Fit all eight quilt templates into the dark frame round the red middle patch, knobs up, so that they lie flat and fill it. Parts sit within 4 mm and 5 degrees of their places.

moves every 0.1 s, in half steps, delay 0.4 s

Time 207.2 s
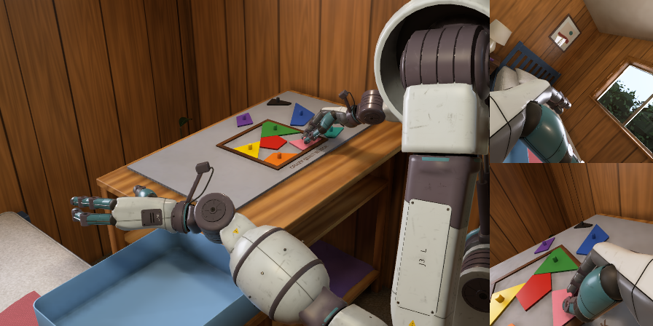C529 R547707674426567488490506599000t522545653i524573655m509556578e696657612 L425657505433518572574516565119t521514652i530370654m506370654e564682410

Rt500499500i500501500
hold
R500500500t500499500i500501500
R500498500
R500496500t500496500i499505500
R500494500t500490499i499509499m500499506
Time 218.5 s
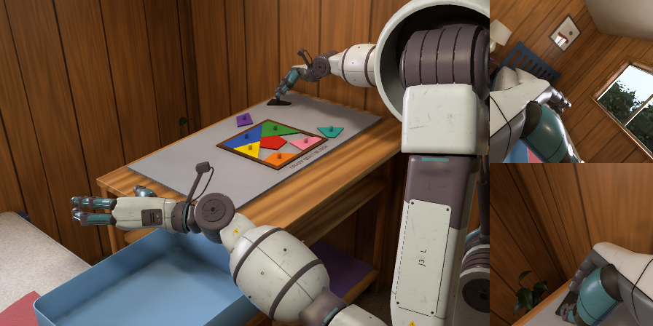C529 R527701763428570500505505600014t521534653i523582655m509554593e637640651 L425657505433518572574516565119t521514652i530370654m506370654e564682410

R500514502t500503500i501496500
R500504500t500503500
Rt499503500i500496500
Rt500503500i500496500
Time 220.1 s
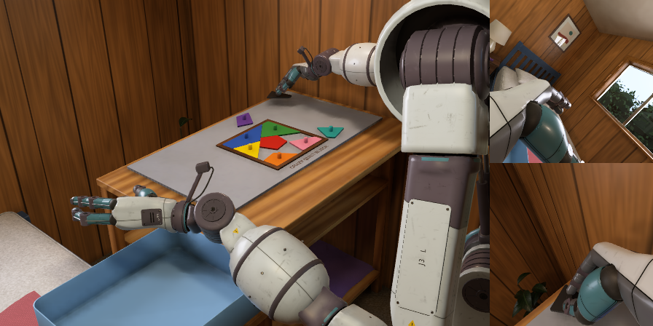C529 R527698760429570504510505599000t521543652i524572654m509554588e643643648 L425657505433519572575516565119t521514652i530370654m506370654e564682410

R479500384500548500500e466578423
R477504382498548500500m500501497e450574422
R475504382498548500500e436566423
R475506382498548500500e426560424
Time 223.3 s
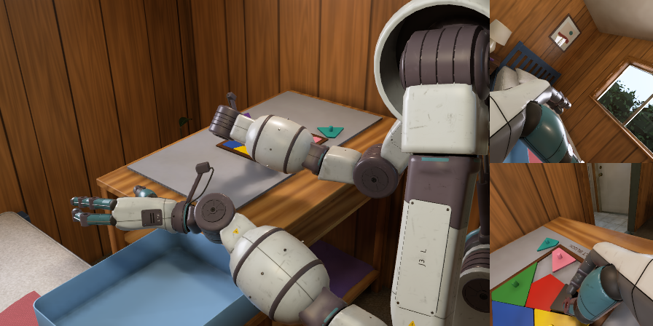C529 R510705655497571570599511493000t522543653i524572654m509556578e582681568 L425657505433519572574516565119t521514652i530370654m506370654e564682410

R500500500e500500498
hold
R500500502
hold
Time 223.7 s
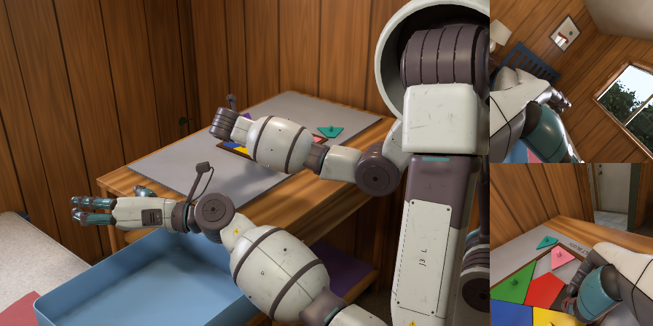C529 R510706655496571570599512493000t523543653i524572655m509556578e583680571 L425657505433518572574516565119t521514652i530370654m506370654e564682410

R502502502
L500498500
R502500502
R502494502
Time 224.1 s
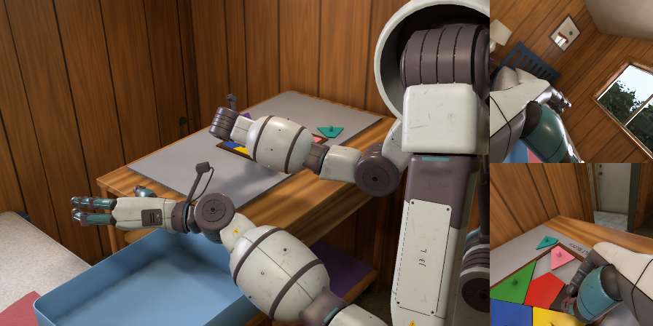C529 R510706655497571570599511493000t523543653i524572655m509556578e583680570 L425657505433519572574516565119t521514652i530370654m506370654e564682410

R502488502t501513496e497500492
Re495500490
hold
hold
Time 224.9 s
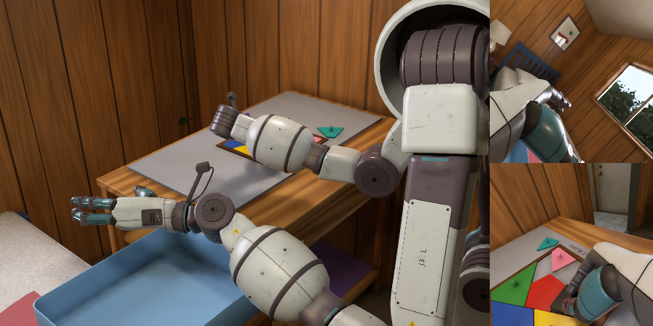C529 R511704656497572570599511493000t522543653i524572655m509556578e582681569 L425657505433519572574516565119t521514652i530370654m506370654e564682410

R500500498503486490500e523506516
R500504498503488492500
R500510502e513502513
R498514500e507502511
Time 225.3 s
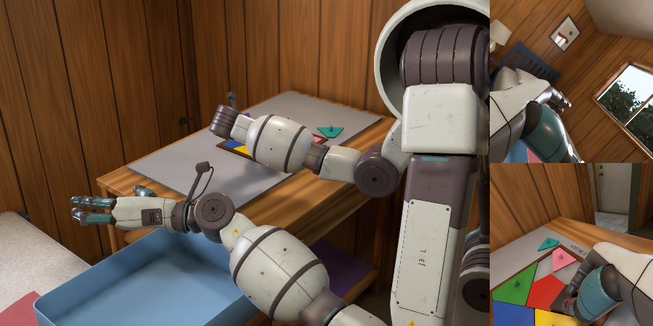C529 R510704656497571570599510494000t522543653i524572655m509556578e582681569 L425657505433518572574516565119t521514652i530370654m506370654e564682410

R498510502e507502511
R500506500e504500506
hold
R500500500498498500500
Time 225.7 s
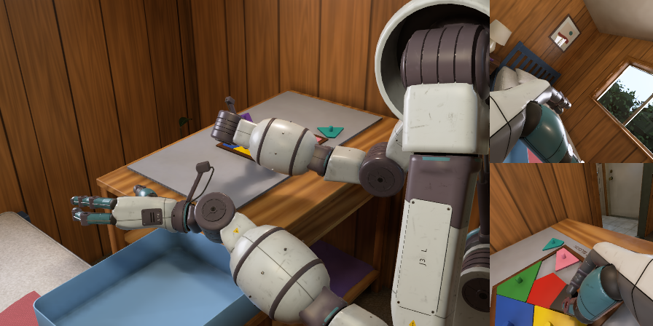C529 R510706655495570571600506501000t522543653i524572655m509556578e586681572 L425657505433519572574516565119t521514652i530370654m506370654e564682410

hold
hold
hold
hold
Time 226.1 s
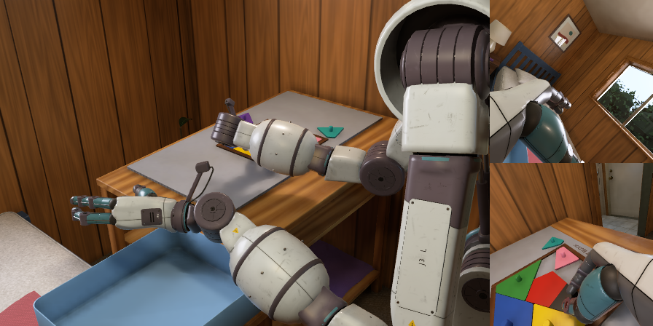C529 R510707655495570571600506501000t522543653i524572655m509556578e587681573 L425657505433518572574516565119t521514652i530370654m506370654e564682410

hold
R498500498
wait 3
Rt500506498i501494498
R500498500498500500500t501500500i500499500
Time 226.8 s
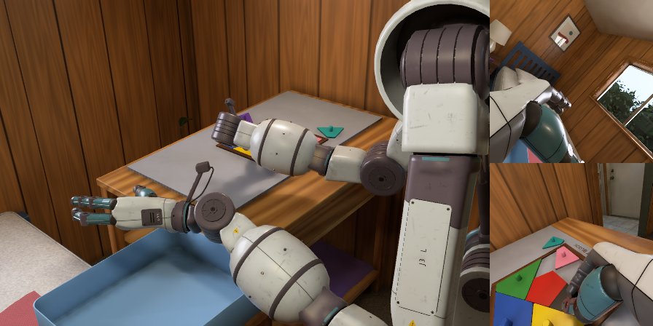C529 R510707655494571570600506502000t522543653i524572655m509556578e587682573 L425657505433519572574516565119t521514652i530370654m506370654e564682410

Rt500499500i500501500
hold
Rt500499500i500501500
R500498500i500501500
R500496500t500495500i499505500m500500501
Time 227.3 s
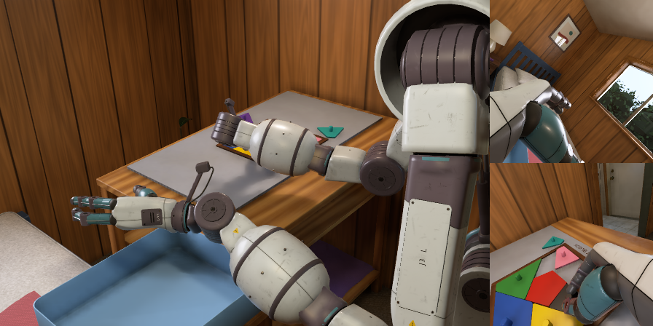C529 R510706655495571570600506502002t522542653i524573655m509556578e586681573 L425657505433519572574516565119t521514652i530370654m506370654e564682410

R500494500t500493500i499508500m500500502e495500492
R500486500i499507500m500499509e491500485
R500476500m500499506e491500485
R499462508502496500500m500499509e496498498
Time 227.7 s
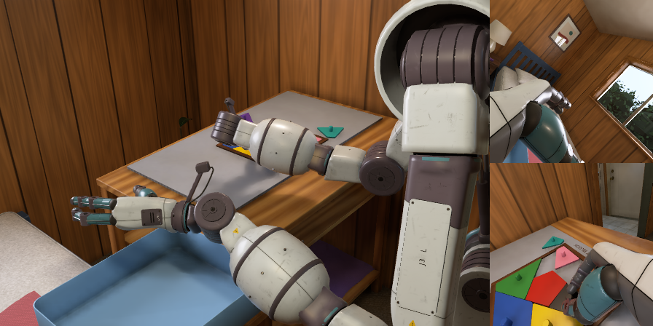C529 R510706655495571570600506502004t522541653i524575655m509556578e586681573 L425657505433519572574516565119t521514652i530370654m506370654e564682410

R496456522502490500500t500499500m500500506
R491466557504472500500m500500507
R489486589506456500500m500500503
R487498607506448500500m500500502
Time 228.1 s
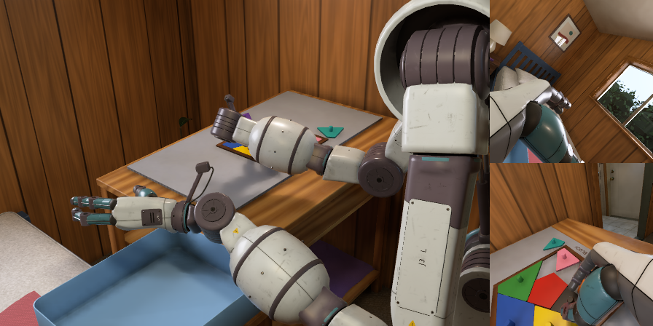C529 R510702655494572570600506502013t522535653i523582655m509555585e585681571 L425657505433519572574516565119t521514652i530370654m506370654e564682410

R483498611508444503500e574506574
R483500611508442503500e582500579
R483502611508442505500e584496581
R483498613506444506500e580488583
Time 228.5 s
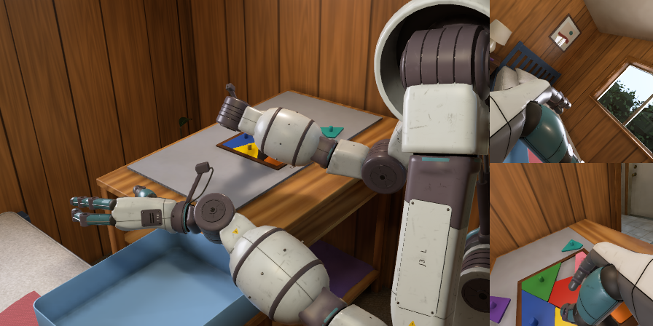C529 R507697666482570569598506520014t522534653i523582655m509554592e590682578 L425657504433519572575516565119t521514652i530370654m506370654e564682410

R483502613506444506500e577478586
R481498615506442506500e573468590
R483500613506444506500e565458591
R486508601504450506500e551456584
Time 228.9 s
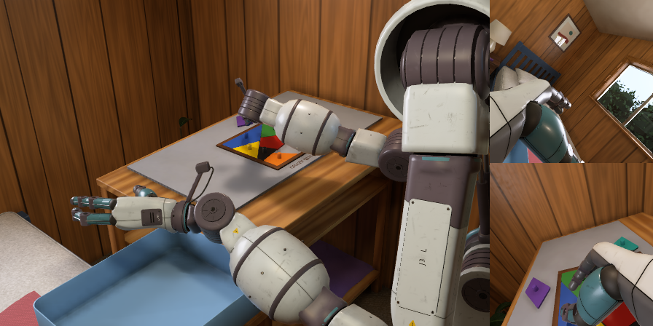C529 R502696690455567559582505557014t522534653i523582655m509554592e605682594 L425657505433518572575516565119t521514652i530370654m506370654e564682410

R489514583504458506500e536458571
R494524550502474504500e523474540
R500522520
R502516502
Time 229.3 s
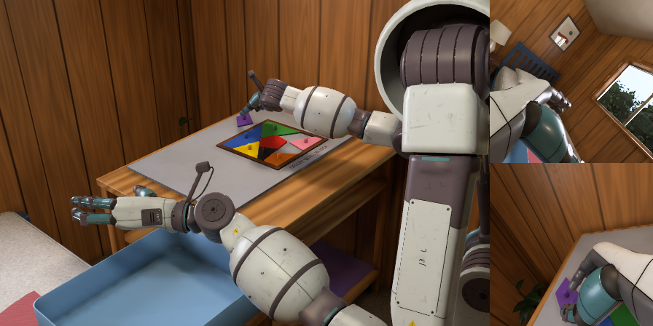C529 R497697713433563539553504584014t522534653i523582655m509554592e618675613 L425657505433519572575516565119t521514652i530370654m506370654e564682410

R502506500500500502500
hold
hold
R500502500
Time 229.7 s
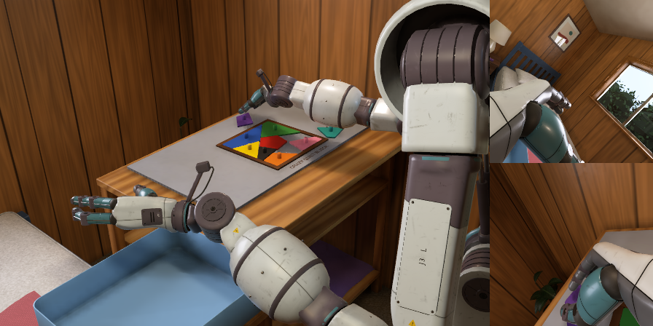C529 R495701724425561526536504593014t522534653i523582655m509554592e622669622 L425657505433519572574516565119t521514652i530370654m506370654e564682410

hold
R500508500t499503500i500496500
R500520500t499505500i500495500
R500528500i501495500
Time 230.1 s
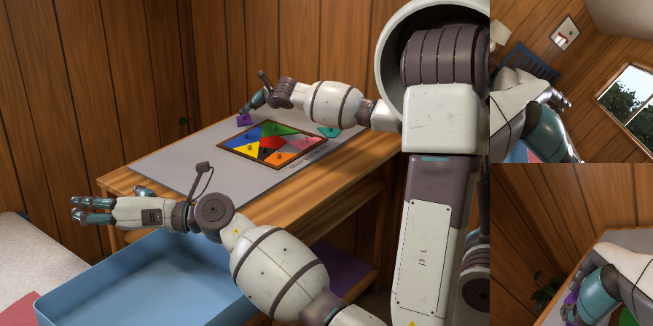C529 R495701724425561526536504593014t522534653i523582655m509554592e622670622 L425657505433519572574516565119t521514652i530370654m506370654e564682410

R500528498t500505500i501494500
R500522498t501504500i501495500
Rt500504500i500495500
Rt500504500i500495500
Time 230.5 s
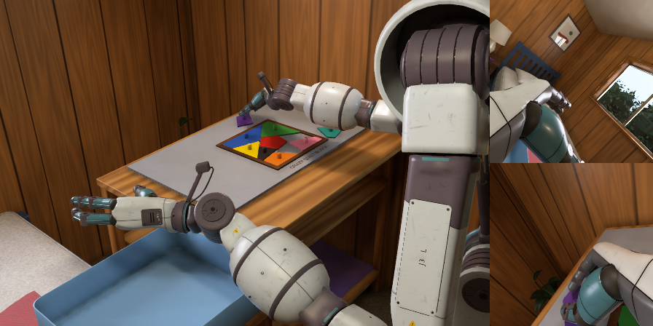C529 R495704724425561526535504593009t521537653i523579655m509554592e622670621 L425657505433519572574516565119t521514652i530370654m506370654e564682410

Rt499500500i500498500
Rt501505498i501494498m500500499
Rt501510497i502490496m500500496
R498496500t502515495i503487495
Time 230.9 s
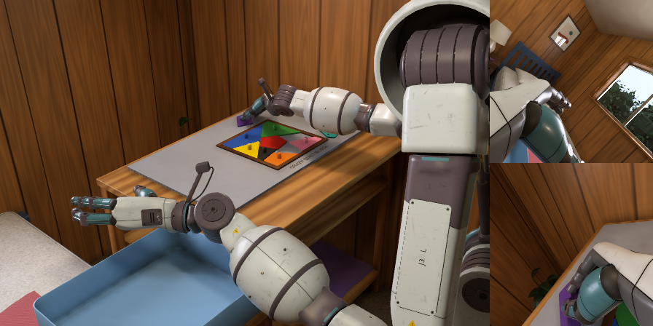C529 R495708724425561526536504593003t522541653i524574655m509554592e621671620 L425657505433519572574516565119t521514652i530370654m506370654e564682410

R498484500i502487496m500500496
R500470500i502487496m500500496e509492513
R502460500m500500496
R513458487500510500500m500500496
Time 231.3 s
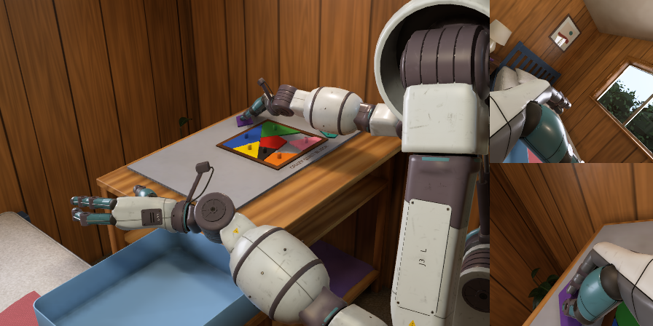C529 R495708724425561526536504593000t521542653i524571655m509554590e621671620 L425657505433519572574516565119t521514652i530370654m506370654e564682410

R531464464498530500500m500500496
R544478445498548500500
R553490434500558500500m500500496e466544421
R556498432500564500500e458538422
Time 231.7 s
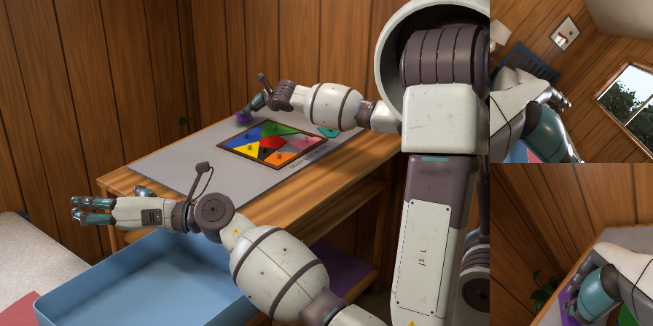C529 R495701724425561527536504593000t521543652i525572655m509554585e623670621 L425657505433518572574516565119t521514652i530370654m506370654e564682410

R557502434498564500500e446530425
R555506434498564500500m500501498e439522429
R553502434500566500500e435512437
R553502434500566498500e432506444
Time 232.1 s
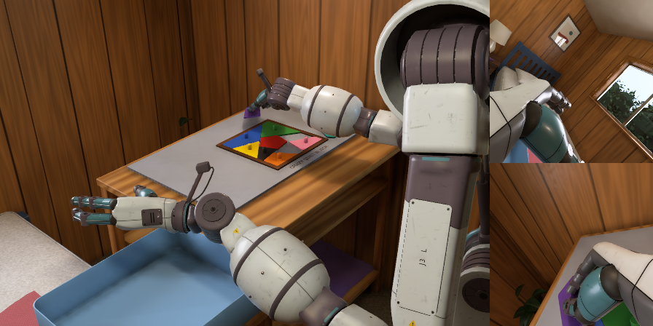C529 R504697715435561546561506579000t521543652i525572655m509554582e620677609 L425657505433518572574516565119t521514652i530370654m506370654e564682410

R551502436498566498500e432500452
R551504438498566500500
R553504440498566500500
R546512448498556500500
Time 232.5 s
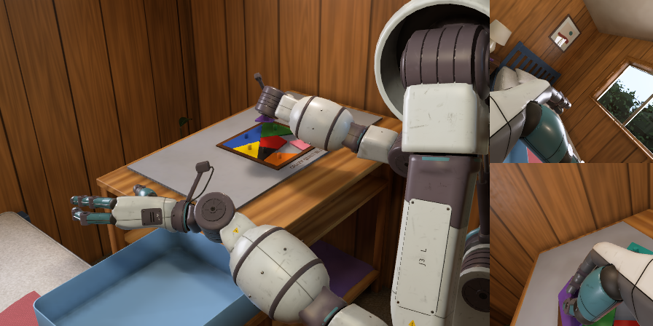C529 R519697700465561571592507538000t521543652i525572655m509555579e607683592 L425657505433518572574516565119t521514652i530370654m506370654e564682410

R533524463500542498500e447492464
R520532478500528498500e457494464
R507528491
R502518498t503512497
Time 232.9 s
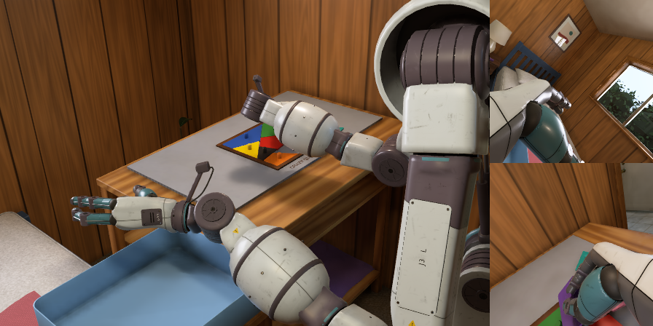C529 R532697688499562579599509494000t521543652i525572655m509556578e595682583 L425657505433519572574516565119t521514652i530370654m506370654e564682410

hold
hold
R500500498498500500500
hold
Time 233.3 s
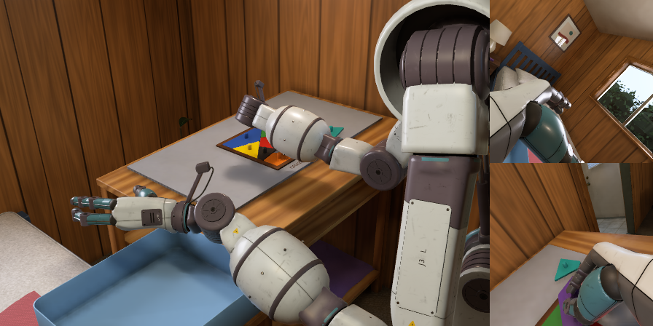C529 R536703684512561578597508478000t521543652i525572655m509556578e589682579 L425657505433519572574516565119t521514652i530370654m506370654e564682410

hold
R498502502498504498500
R496506502496508494500e472486500
R494510500497508492500
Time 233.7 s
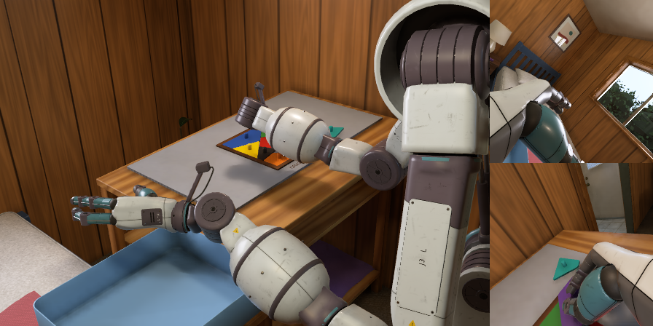C529 R537704683512562578597508478000t522543653i525571655m509556578e589681579 L425657505433519572574516565119t521514652i530370654m506370654e564682410

R496512498
R500512500
R502510500
R502510500
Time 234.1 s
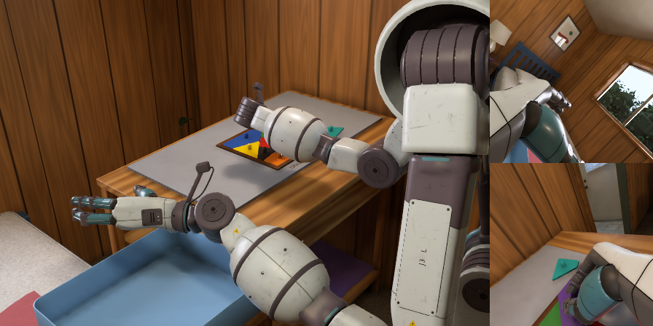C529 R536705684517563576597505475000t522543653i525571655m509556578e585679579 L425656505433518572574516565119t521514652i530370654m506370654e564682410

R500510500
R500506500
hold
hold
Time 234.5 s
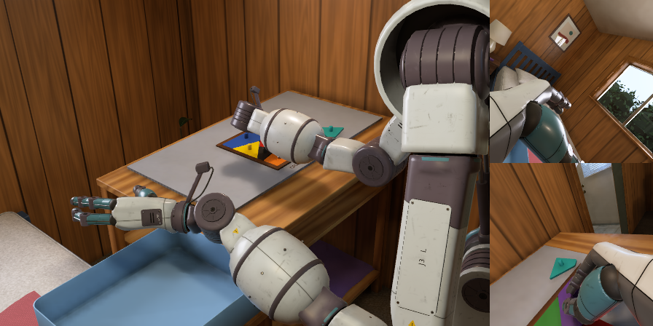C529 R536707683519563576596503474000t522543653i525571655m509556578e585679579 L425657505433518572574516565119t521514652i530370654m506370654e564682410

R500502500498500502500t502511497i501489496
Rt501505499i500495499
Rt500499500i500501500
hold
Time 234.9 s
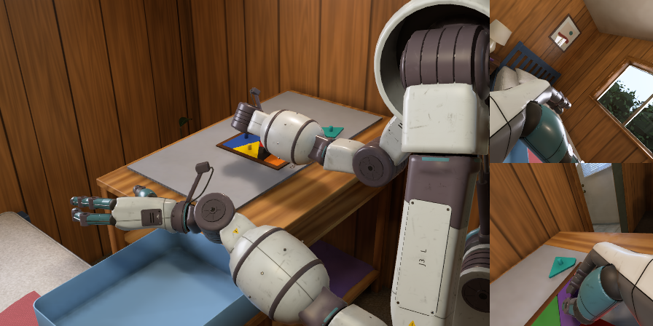C529 R536708683519563576596503474000t522543653i525571655m509555578e585679579 L425657505433519572574516565119t521514652i530370654m506370654e564682410

R500500500t500499500i500501500
Rt500499500
R502496502t500498500i500502500
R502494500t499493500i499507499m500500502
R500486500t499491500i499509499m500499506
R500476500t500494500i499507500m500499505
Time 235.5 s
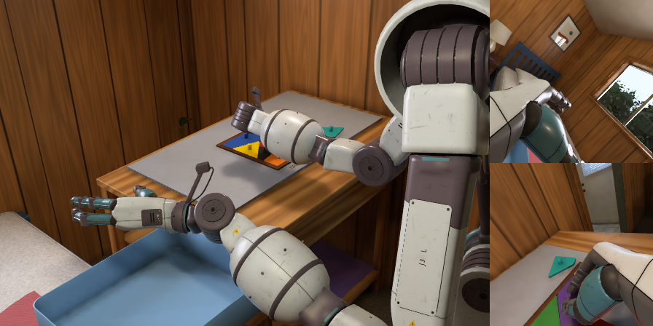C529 R536708683518564575596504474003t522541653i524574655m509555578e585679579 L425657505433519572574516565119t521514652i530370654m506370654e564682410

R502460500500498500500t500498500m500498509
R510454503500494500500t500501500m500500509
R531462509498482500500m500500507
R555476512498470500500m500501504
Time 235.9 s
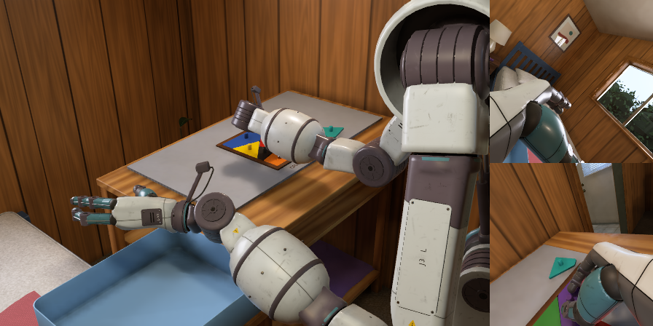C529 R536706683518564575596504474013t521534653i524580654m509555582e585679579 L425657505433519572574516565119t521514652i530370654m506370654e564682410

R569488516500464500500
R569496516500462500500m500500502
R567500517500462500500
R565500517500462500500e625524494
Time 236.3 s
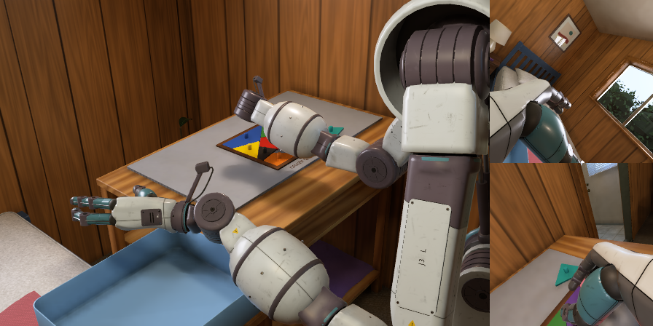C529 R539698684513564575598504480014t522534653i523582655m509554591e589681578 L425657505433519572575516565119t521514652i530370654m506370654e564682410

R565500517500462500500e629516498
R567502517500462500500e640504511
R563508517498464502500e637496513
R555516516498468502500e618492507
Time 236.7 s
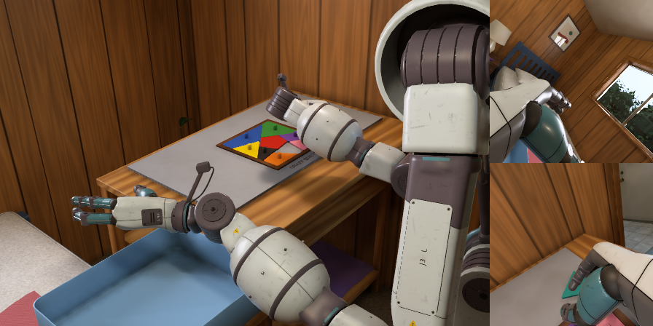C529 R554697688490566575599504510014t522534653i523582655m509554593e619690575 L425657505433518572575516565119t521514652i530370654m506370654e564682410

R533522509500480500500
R512522503500492500500
R500516500500498500500
hold
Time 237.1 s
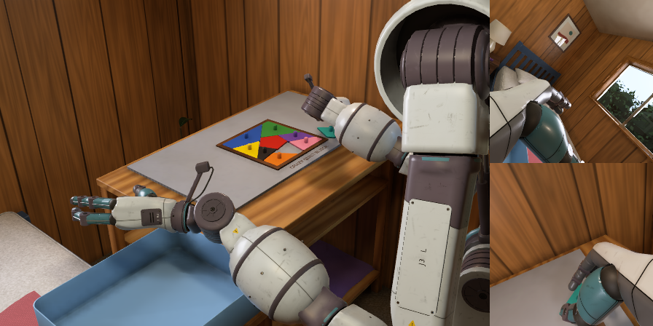C529 R565697691472566570594504534014t522534653i523582655m509554593e641691577 L425656505433518572575516565119t521514652i530370654m506370654e564682410

hold
hold
hold
hold
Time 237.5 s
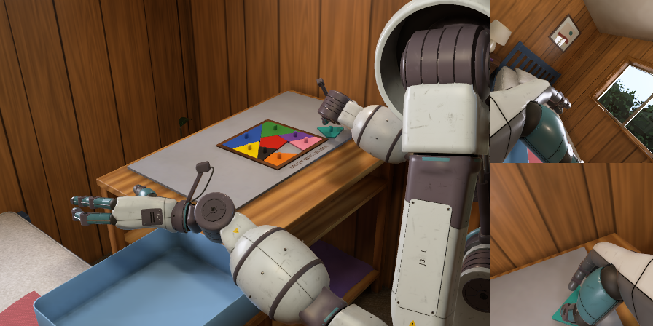C529 R569701692466566567591504542014t522534653i523582655m509554593e650690576 L425657505433518572574516565119t521514652i530370654m506370654e564682410

R500512500t500503500i500496500
R502524500t500505500i500494500
R502528500i500494500
R502522500t500504500i501494500
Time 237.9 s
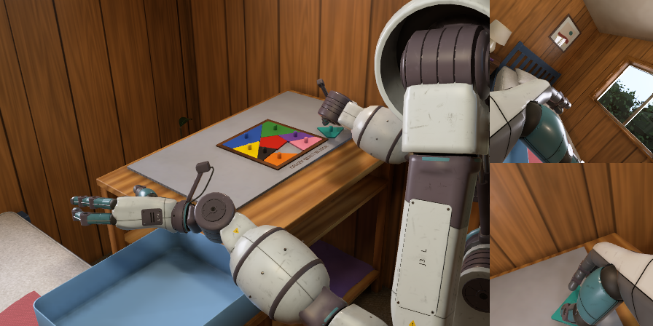C529 R569701692466566567591504542014t522534653i523582655m509554593e650690576 L425657505433518572574516565119t521514652i530370654m506370654e564682410

R500514500t500504500i501494500
Rt500504500i501494500
Rt500504500i501494500
Rt500502499i501497499
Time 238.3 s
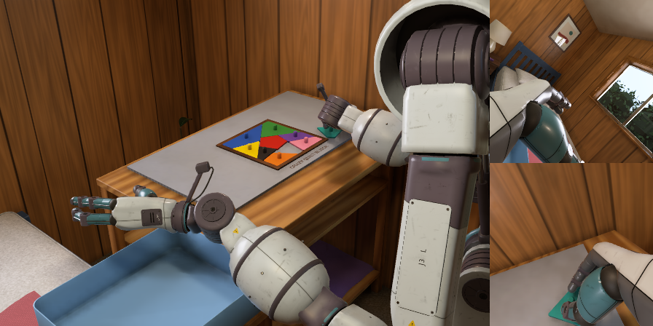C529 R569706692466566567591504542006t522539653i523577655m509554593e651690575 L425657505433519572574516565119t521514652i530370654m506370654e564682410

Rt500507498i501492497m500500497
R500498500t501513496i502487495m500499496
R500490500t501514496i502486495e503498508
R500480500t501515495m500500496e503498510
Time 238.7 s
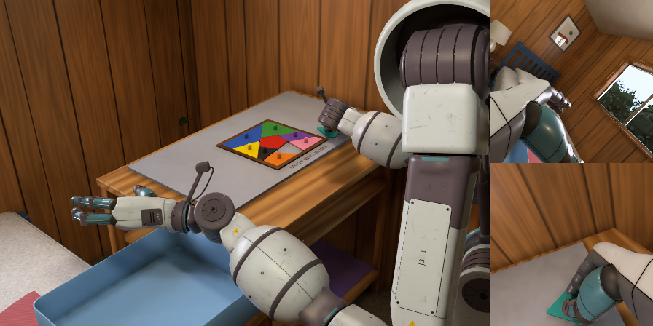C529 R569707692466566567591504542002t522541654i524572656m509554593e650690574 L425657505433519572574516565119t521514652i530370654m506370654e564682410

R500468500t502514496i502486495m500500496e499498508
R496460498500498500500m500500496e501498508
R481460484500484500500m500500496
R464468471498468500500
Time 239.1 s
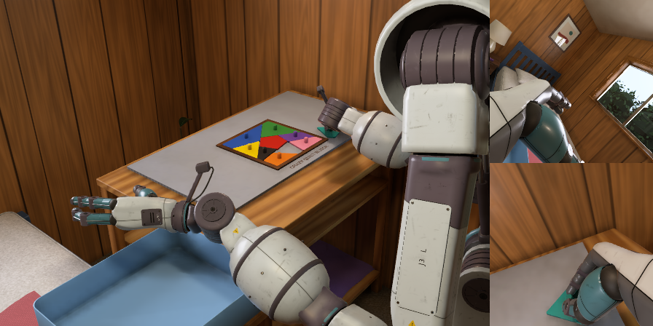C529 R569706692466566567591504542000t521542653i525571655m509553589e651690576 L425657505433519572574516565119t521514652i530370654m506370654e564682410

R451480460498454502500m500500496e561486509
R440492453498444502500e575480518
R434502451498440502500m500500497e576474526
R434502451498440502500e571470536
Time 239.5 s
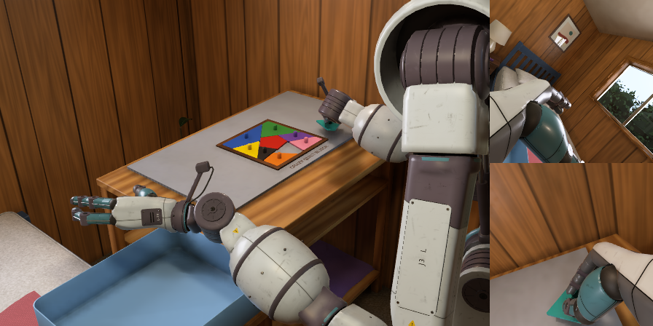C529 R567699691463566565589504546000t521542653i524571655m509553585e652690577 L425657505433519572574516565119t521514652i530370654m506370654e564682410

R432500450498438502500m500501498e566464549
R432504450498438500500e561458563
R430504452498440502500e550452576
R433506455498442502500m500502499e540450581
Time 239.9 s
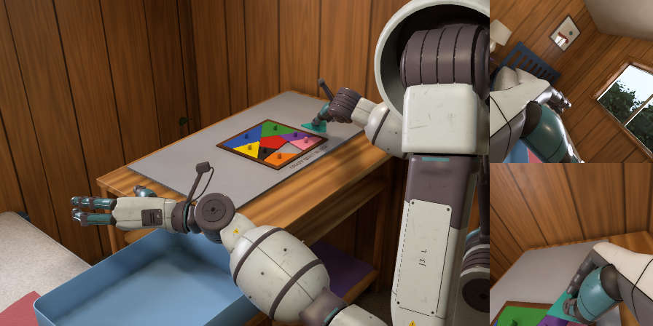C529 R554697681442567546566505575000t521542653i524571655m509554581e665686580 L425657505433519572575516565119t521514652i530370654m506370654e564682410

R452520468498456502500e527462560
R471528482498474502500e515476535
R487526491498488502500e507490513
R496522498
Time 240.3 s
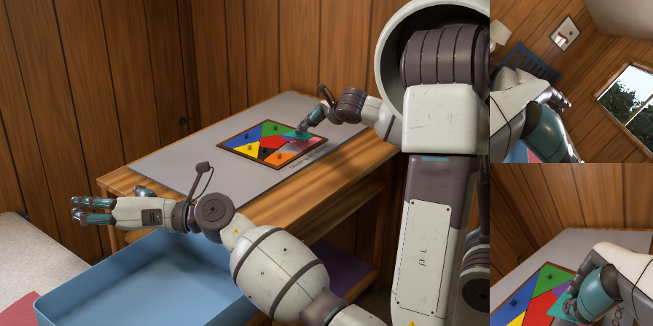C529 R537697668428568514524506597000t521542653i524571655m509555579e678676597 L425656505433518572574516565119t521514652i530370654m506370654e564682410

R502516498498498500500
hold
hold
hold
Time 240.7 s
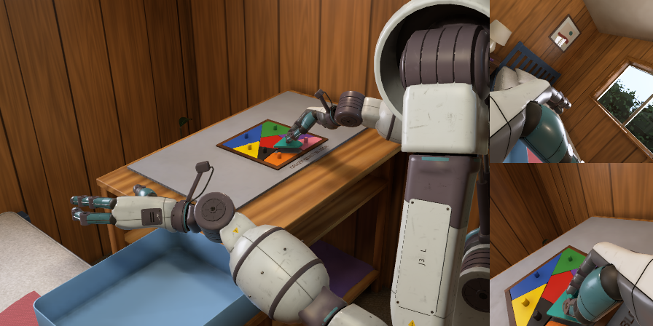C529 R531702664426567501508507599001t521542653i524571655m509556579e679673601 L425656505433518572574516565119t521514652i530370654m506370654e564682410

hold
R500504498502502504500
R502508498503502508500
R502510498502502506500
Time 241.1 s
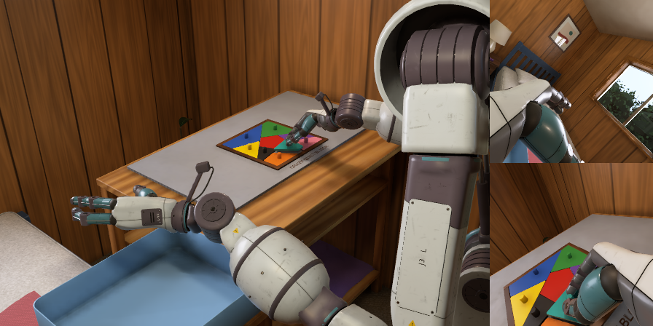C529 R532704664426567500507508599001t521542653i524571655m509556579e679673601 L425657505433519572574516565119t521514652i530370654m506370654e564682410

R500508502
R498510502
R500512500
R500510500
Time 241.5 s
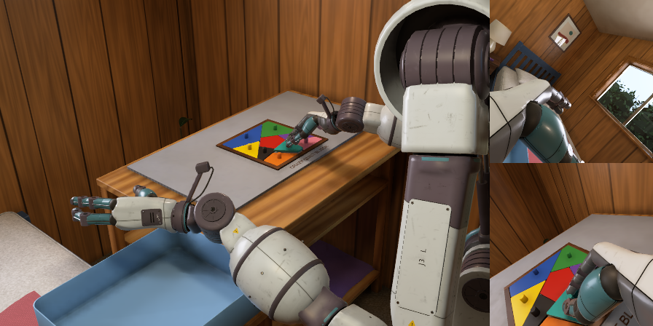C529 R532705663424565501507507600001t521542653i524571655m509556579e680674598 L425657505433519572575516565119t521514652i530370654m506370654e564682410

R500506500
hold
hold
R500502500500500498500t502510497i501490497
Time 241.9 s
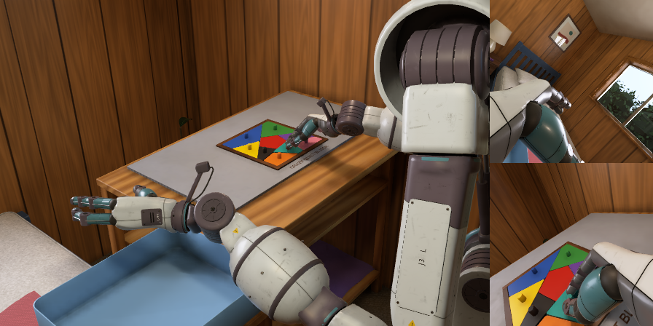C529 R532707663424565501508507599001t521542653i524571655m509556579e679675596 L425657505433519572574516565119t521514652i530370654m506370654e564682410

Rt500503499i500497499
R500500500500500498500t500499500i500501500
hold
Rt500499500i500501500
R500498500t500499500i500501500
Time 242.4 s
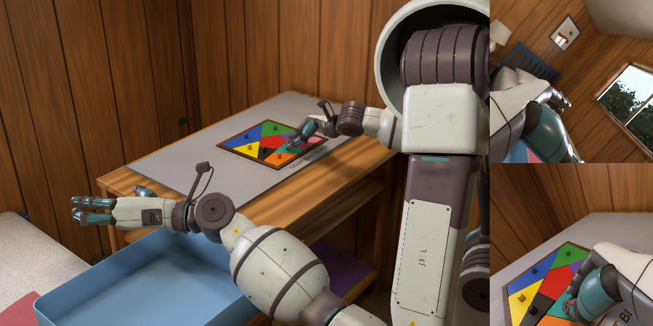C529 R532707663424565502508507599001t522542653i524571655m509556579e679675596 L425657505433519572574516565119t521514652i530370654m506370654e564682410

R500496500t500497500i500503500
R498494500t500492500i499509499m500500502
R498488500t500490500i498511500m500498508
R500478500i498510500m500499506
